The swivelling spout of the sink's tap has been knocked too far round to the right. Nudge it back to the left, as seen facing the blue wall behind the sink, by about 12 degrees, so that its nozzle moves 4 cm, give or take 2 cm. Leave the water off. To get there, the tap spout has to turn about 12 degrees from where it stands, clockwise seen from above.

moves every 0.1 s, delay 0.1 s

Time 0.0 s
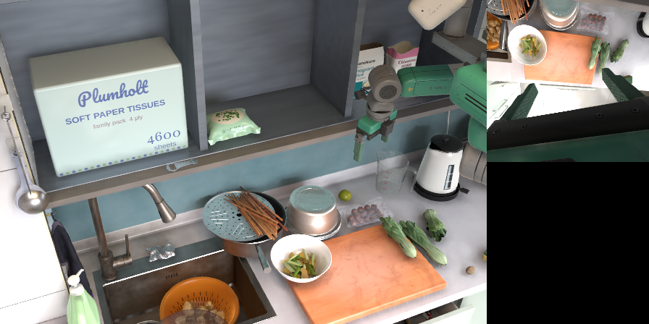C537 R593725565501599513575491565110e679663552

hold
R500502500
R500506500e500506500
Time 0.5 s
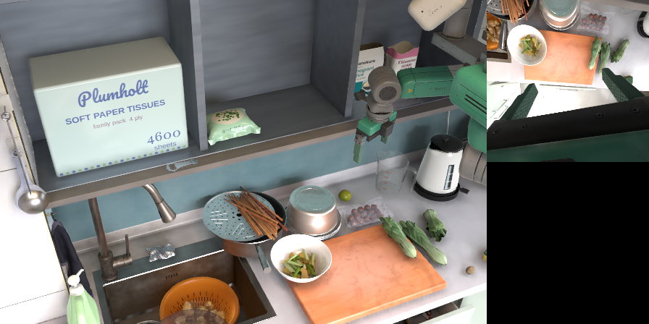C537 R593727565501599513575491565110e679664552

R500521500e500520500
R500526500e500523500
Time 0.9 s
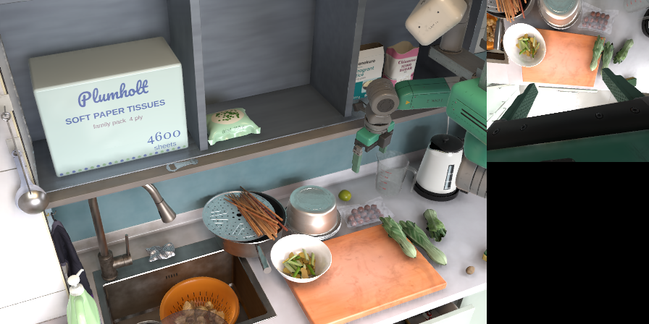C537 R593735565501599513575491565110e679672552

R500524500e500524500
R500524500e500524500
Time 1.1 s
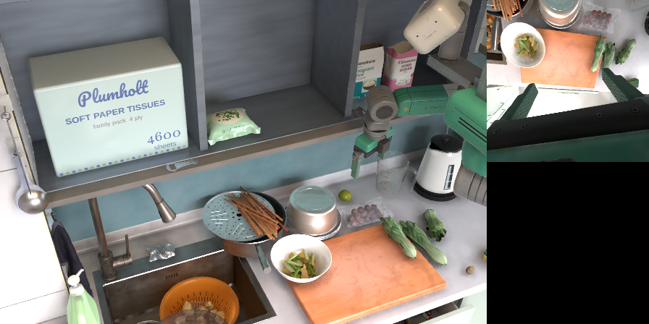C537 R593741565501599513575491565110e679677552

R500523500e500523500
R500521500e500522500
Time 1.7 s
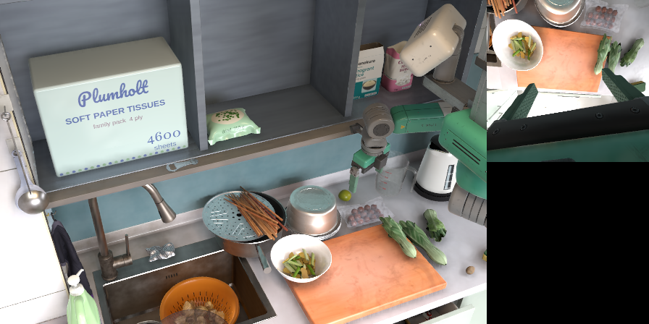C537 R593754565501599513575491565110e679691552

R500517500e500516500
R500516500e500516499
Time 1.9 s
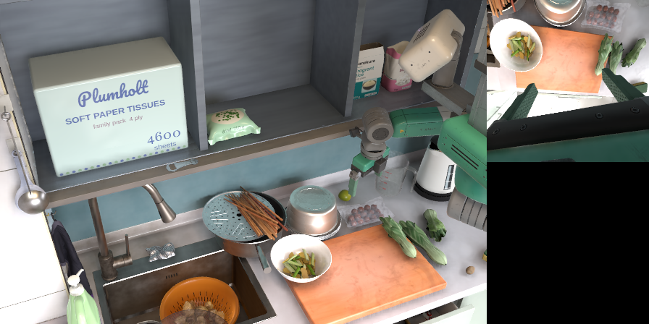C537 R593757565501599513575491565110e679694552

R500519500e500519500
R500522500e500523500
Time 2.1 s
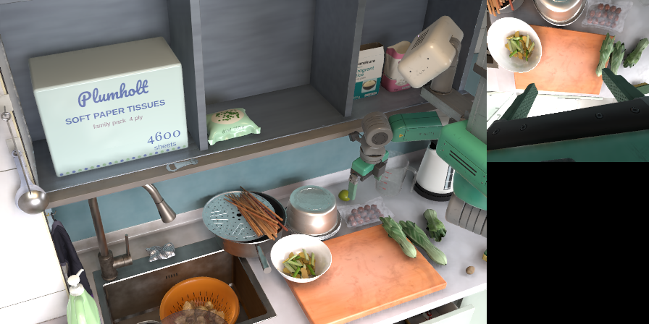C537 R593761565501599513575491565110e679697552

R500524500e500524500
R500522500e500522500
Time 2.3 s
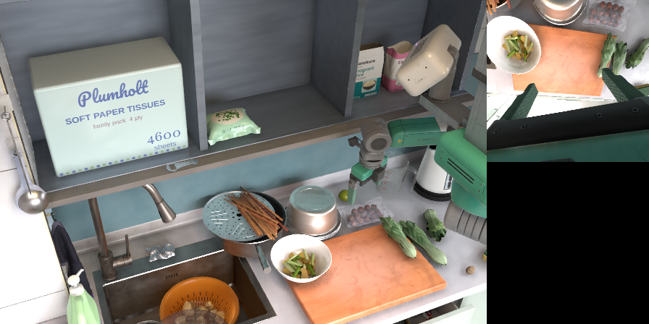C537 R593765565501599513575491565110e679702552

R500521500e500521500
R500518500e500519500
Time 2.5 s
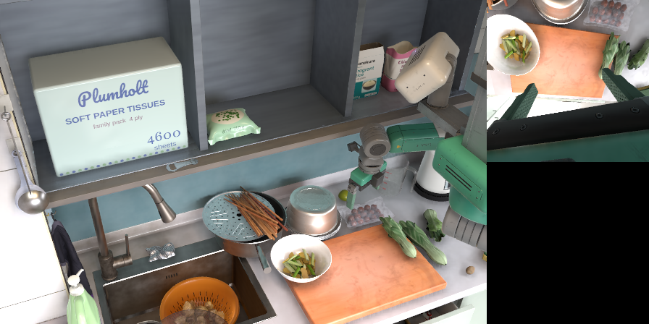C537 R593769565501599513575491565110e679707552

R500513500e500515499
R500507500e499509500
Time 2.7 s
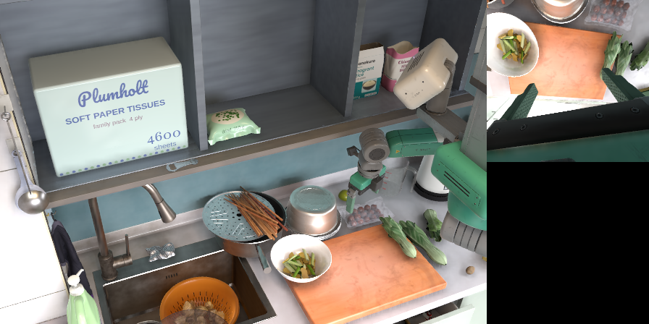C537 R593774565501599513575491565110e679711552

Re500505500
hold
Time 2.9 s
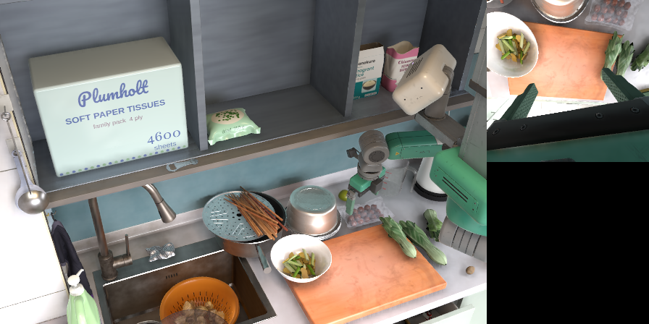C537 R593775565501599514575490565110e679713552

hold
hold
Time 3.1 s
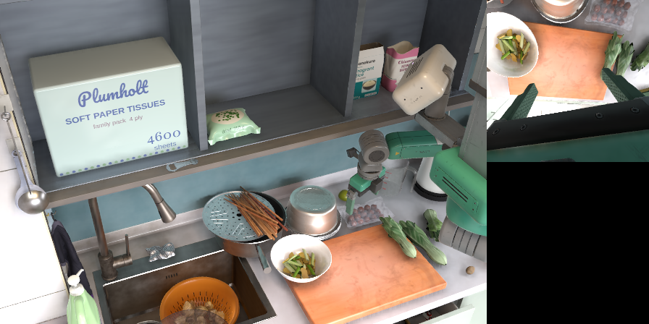C537 R593775565501599514575490565110e679713552

hold
R482500496503499504500
R463500493507497509500
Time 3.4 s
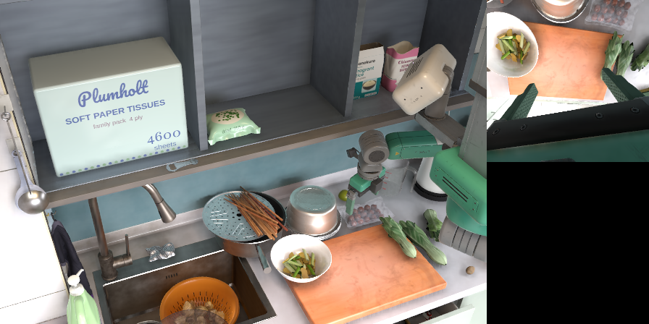C537 R593775565501599513575490565110e679713552

R449499489510496512500
R446498488511496514500
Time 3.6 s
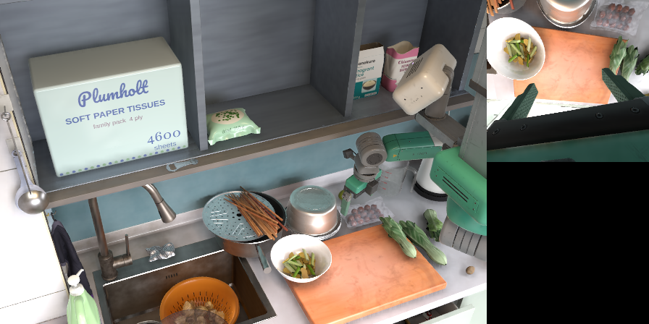C537 R586775564495598518574492566110e675714554

R444498487511495514500
R443497487511495514500
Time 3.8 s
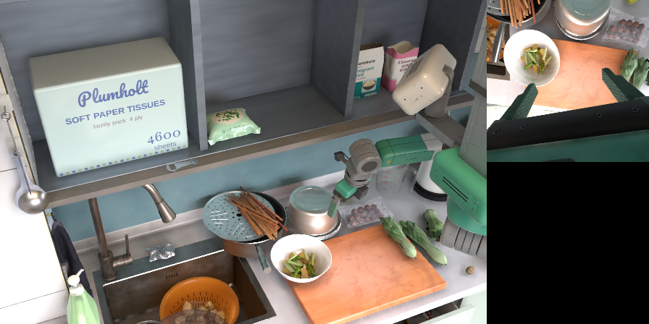C537 R575774561486596525573493568110e670716557

R443497487511495514500
R444496487511496515500
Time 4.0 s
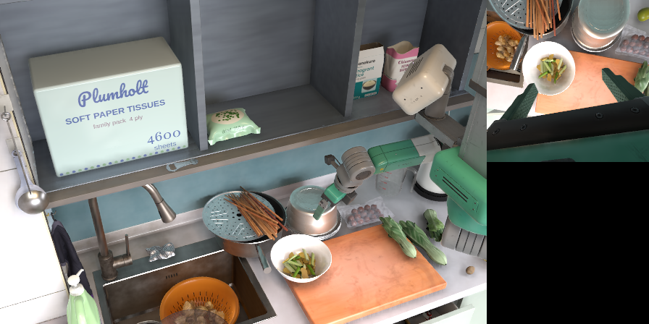C537 R564774559476592531571495570110e662718560

R443496486511496515500
R443495486511495515500
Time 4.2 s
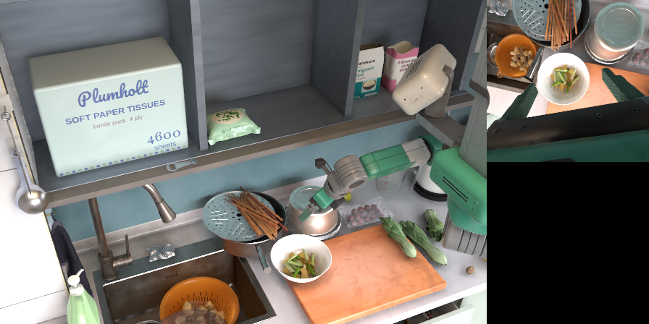C537 R552773556466586537570497572110e654721562

R444496485511495514500
R444495485511496514500
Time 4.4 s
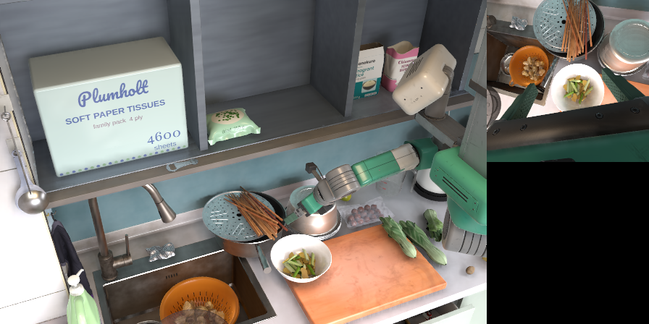C537 R541772553456580542568498574110e646724563

R444495485511496514500
R445495486511496514500
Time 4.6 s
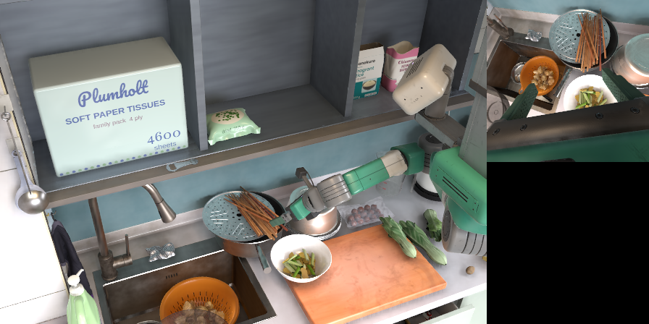C537 R529771550448572546566499576110e636728564

R445496486509496511500e454511495
R446497485505497508500e451507492
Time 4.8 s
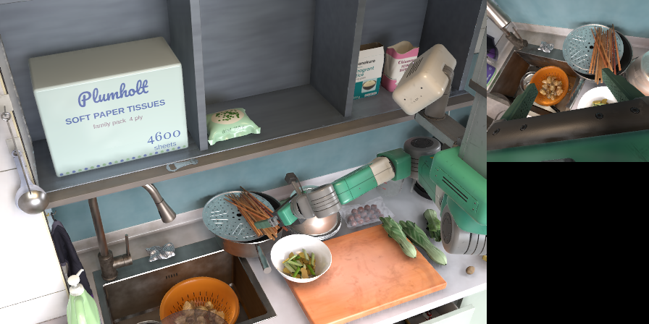C537 R521771548442565549564500577110e627731563

R446497486503499504500e449503490
R447499486e447502486
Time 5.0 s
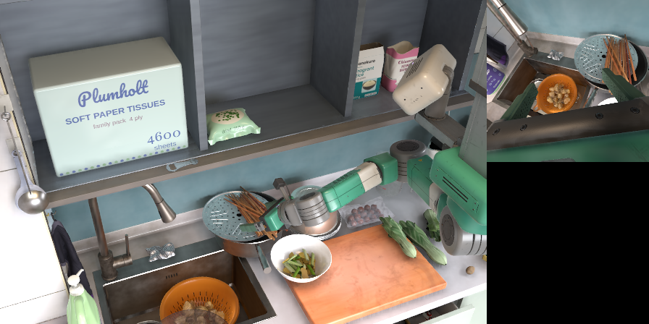C537 R510770545436558551562500578110e617732562

R446500487e450501484
R446500488e451499481
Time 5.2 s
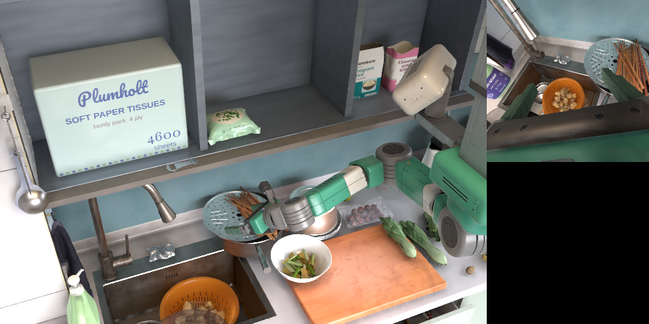C537 R497769541435556551562500579110e607733559

R447501489
R447502491
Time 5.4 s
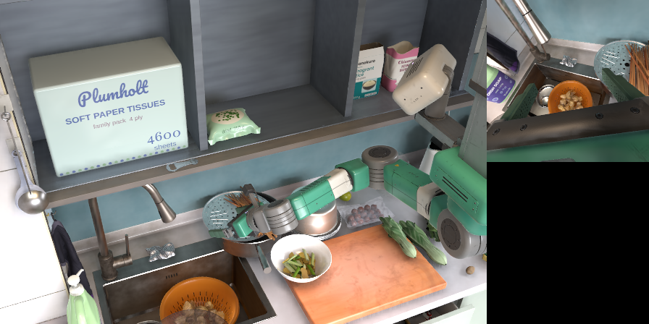C537 R488770539435556551562500579110e596733555

R451504495
R459505499
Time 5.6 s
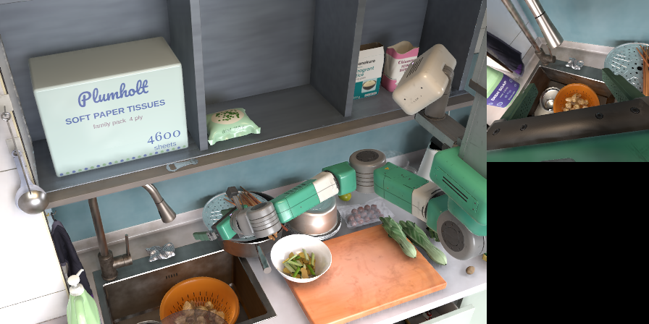C537 R477770537435556551562500579110e587733550

R476504501
R490502501
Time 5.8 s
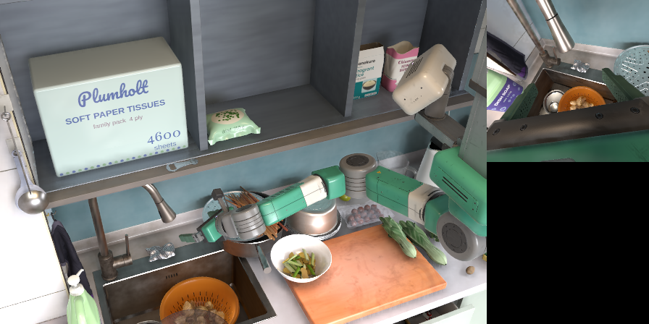C537 R468771536435556551562500578110e581733546

hold
hold
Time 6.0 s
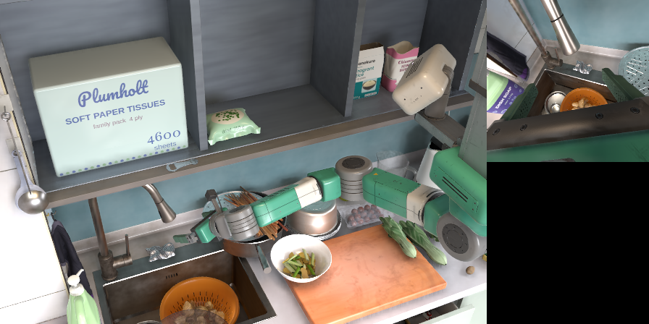C537 R463771536435556551562500579110e579733544

hold
R491505509
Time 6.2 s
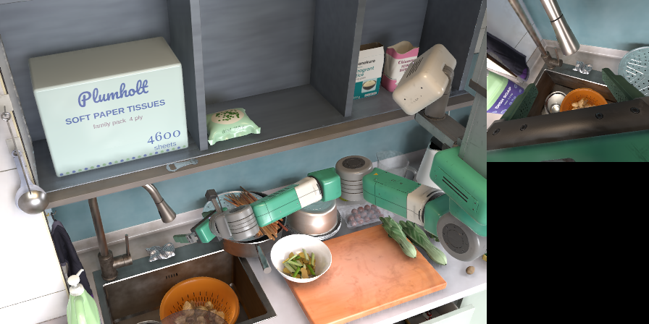C537 R463771536435556551562500579110e579733544

R480511518499499500500
R471513525499500499500
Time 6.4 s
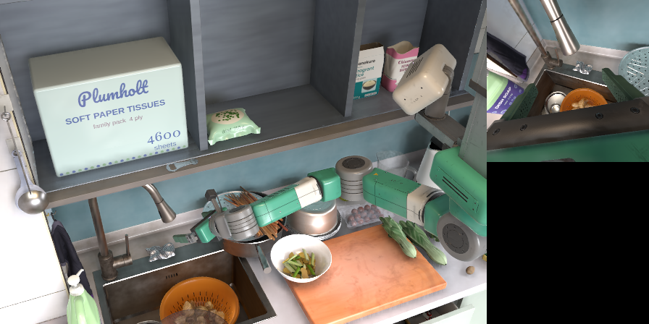C537 R463772536435556551562500579110e578733544

R468511529499500499500
R466509529499500499500
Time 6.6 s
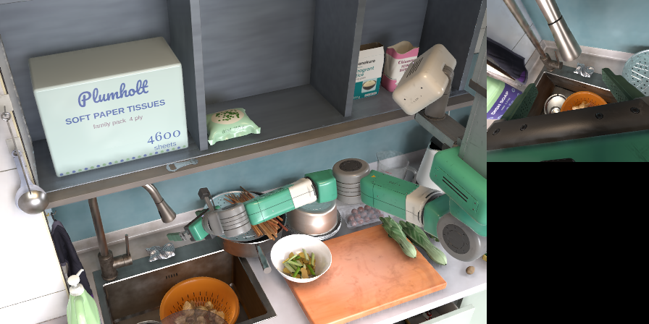C537 R457775542435557551562500579110e576734541

R466507527
R467504520
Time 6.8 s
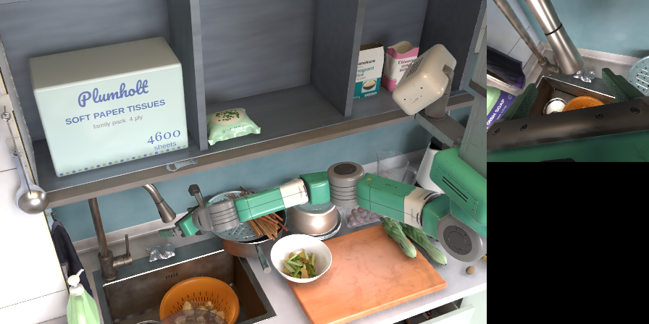C537 R450777548436558550562500579110e571734537

R470502513500499500500
R477500501
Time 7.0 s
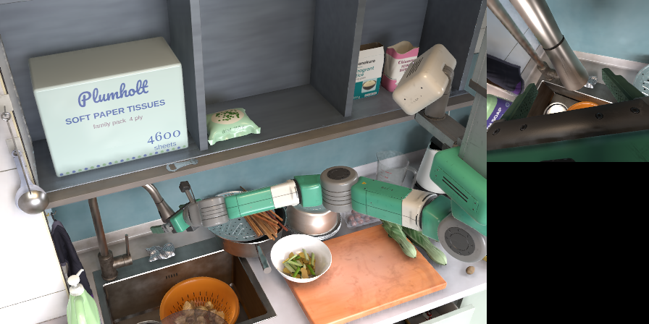C537 R444778552436558550562500579110e566734531

R484500492500500500500
R492499485
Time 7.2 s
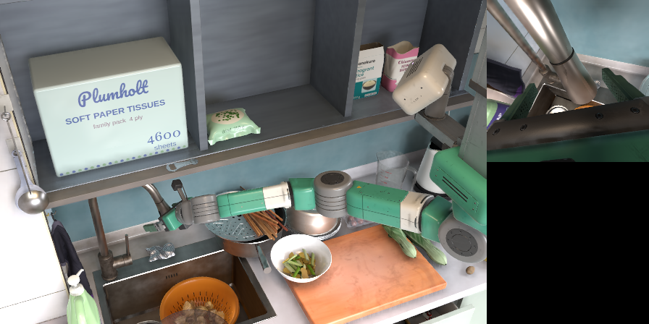C537 R438779553436559549561500579110e561733526

R497499484
R498500483
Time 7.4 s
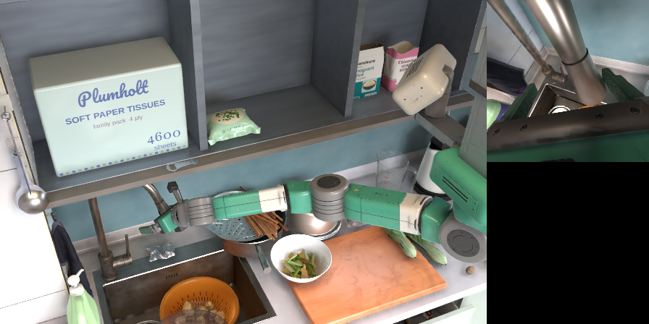C537 R436779551436559550561500579110e559733523

R497500483
R497500484
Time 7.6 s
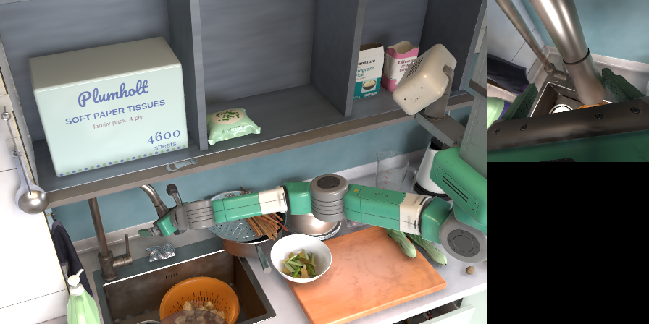C537 R436778548436559550562500579110e559733522

R497500485
R497501488
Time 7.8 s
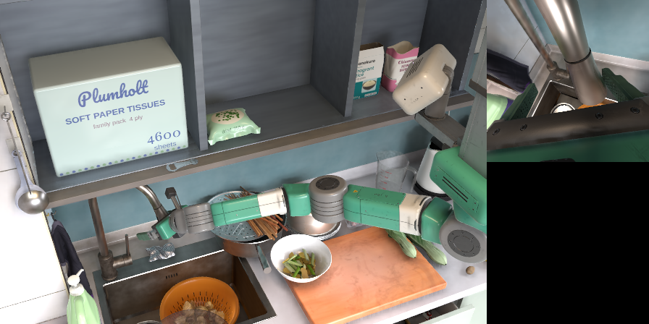C537 R435778544436558550562500579110e558733521

R498501490
R499500494
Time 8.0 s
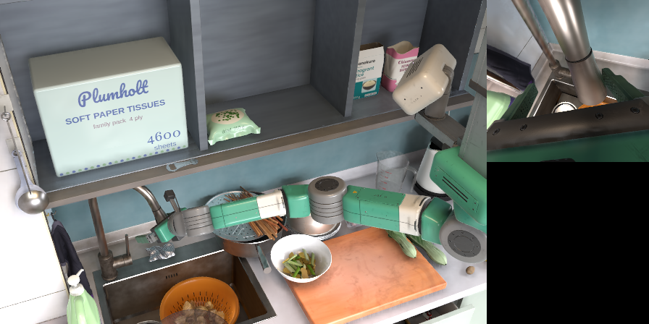C537 R435778542436558550561500579110e558733520

hold
hold
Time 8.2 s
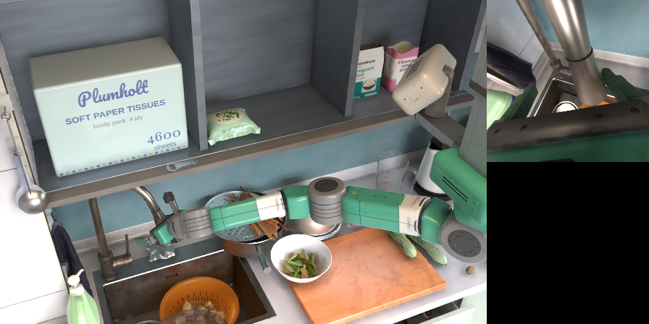C537 R434778540436558550561500579110e557733520

hold
R510500500
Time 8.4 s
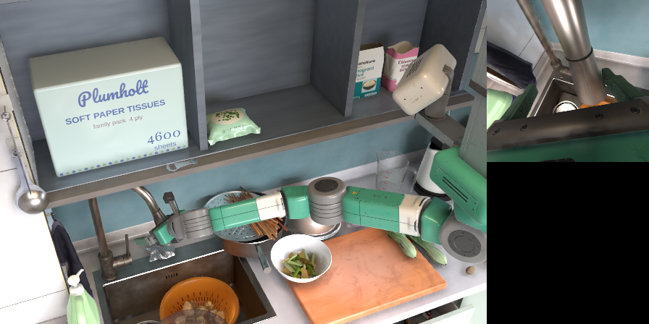C537 R434778540436558550561500579110e557733520

R521499498e517500526
R534498493e525500535
